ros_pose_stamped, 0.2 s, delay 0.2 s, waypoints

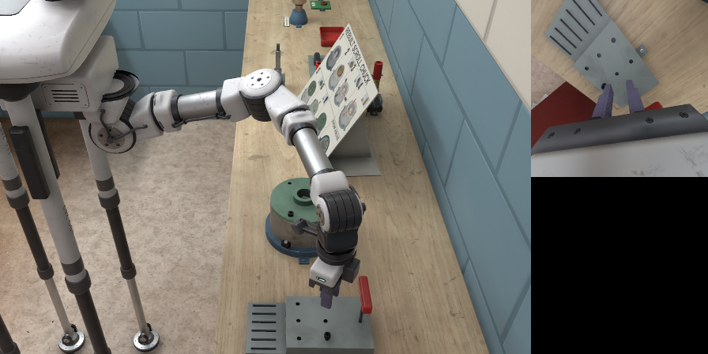R 719 -366 105, 0 0 -100, 48 88 1, 24. Base. Camera 610 -1055 957, -2 78 -63, 100 2 0
pose: {position: {x: 0.7190, y: -0.3664, z: 0.1050}, orientation: {x: 0.246, y: 0.969, z: 0.003, w: 0.001}}
gripper: {position: 0.0241}
base: {forward: 0.0000, left: 0.0000, turn_left: 0.000}

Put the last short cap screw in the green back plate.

pose: {position: {x: 0.7152, y: -0.4118, z: 0.0736}, orientation: {x: 0.003, y: 1.000, z: -0.002, w: 0.004}}
base: {forward: 0.0001, left: -0.0004, turn_left: 0.001}
